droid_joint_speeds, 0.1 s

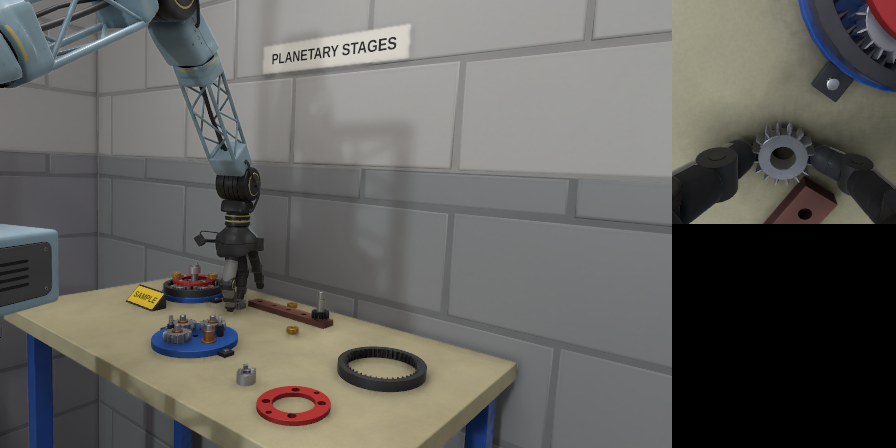R joints -1 53 0 89 0 38 -11, 805 20 24, 1 0 -100, 98 22 1, 43, tips 0 -35 175, 30 119 161, 0 31 178, -30 118 163. Torso joints 583. Base. Camera -239 -569 348, 94 31 -11, 32 -95 5

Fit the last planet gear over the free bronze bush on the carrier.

[-0.01, -0.16, -0.02, 0.08, 0.02, 0.08, 0.06, 0.82, 0.000, 0.011, -0.005, 0.000, -0.024, 0.019, 0.000, -0.019, -0.004, 0.000, -0.031, 0.018, 0.000, 0.000, 0.000, 0.00]
